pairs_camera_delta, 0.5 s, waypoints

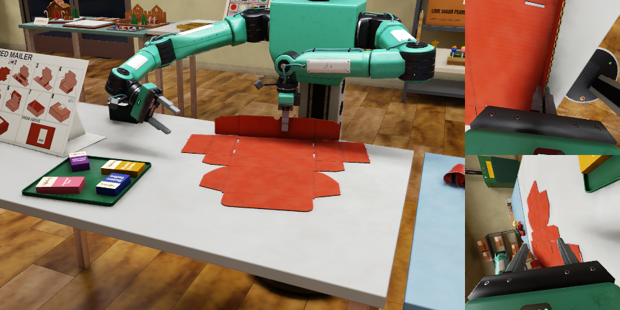R -181 -101 1397, 79 57 -24, -43 78 45, 61. L 171 -91 1557, -1 92 38, 14 -38 92, 3. Base. Camera 567, 0 -92 -39

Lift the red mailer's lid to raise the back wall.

R: position x=+1 y=+10 z=-20 rotation rx=+0.0 ry=+1.1 rz=-2.8 | L: position x=+10 y=-11 z=-6 rotation rx=-11.1 ry=+2.4 rz=+9.0 grip=-3 | base forward=+0 left=+0 turn_left=+0.0
